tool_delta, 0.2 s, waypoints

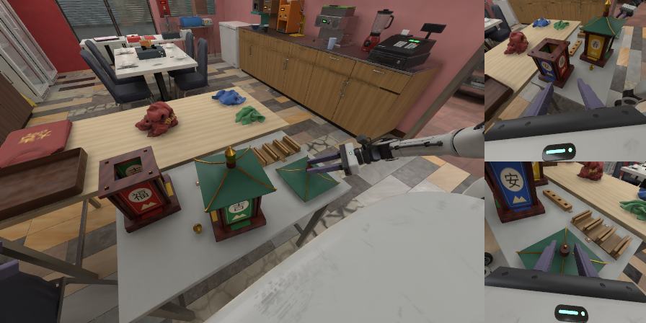R 290 521 488, -79 57 24, 29 0 96, 46. L -442 341 90, 38 58 72, 88 0 -47, 62. Base. Head -32 45. Camera 608, 0 71 71, 100 0 0

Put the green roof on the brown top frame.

R501500505500498500500 L500500500500500500500 B500500500 E501500
